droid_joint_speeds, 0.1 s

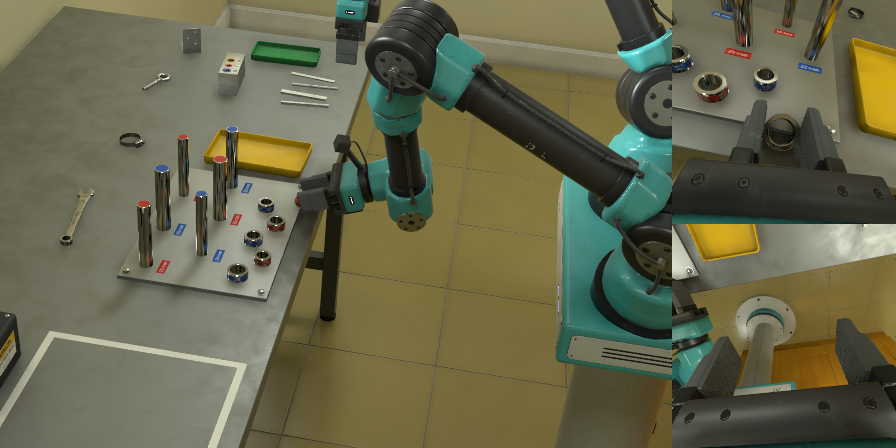R joints -7 26 108 -26 51 24, 582 -275 213, 0 0 -100, 0 -100 0, 94. L joints -18 65 124 -151 82 -16, 610 -39 23, 94 8 -33, 9 -100 0, 34. Camera 337 1630 1122, 11 -82 -57, -98 -17 6

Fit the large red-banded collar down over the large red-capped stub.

[0.00, -0.01, 0.01, 0.00, 0.00, 0.00, 0.00, -0.08, -0.43, 0.05, 0.22, -0.57, -0.16, 1.00]
